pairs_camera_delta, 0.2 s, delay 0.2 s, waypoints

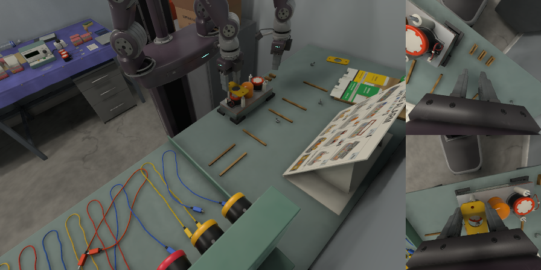R 114 -207 806, 13 64 76, 77 -55 33, 51. L 333 -320 903, 13 64 75, 43 -72 54, 26. Base. Camera 618, -13 -64 -75

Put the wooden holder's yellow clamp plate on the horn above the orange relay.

R: position x=+2 y=+6 z=+7 rotation rx=+0.0 ry=+0.1 rz=-0.1 grip=-10 | L: position x=+0 y=+0 z=+0 rotation rx=-0.1 ry=+0.2 rz=+0.1 | base forward=+0 left=+0 turn_left=+0.0
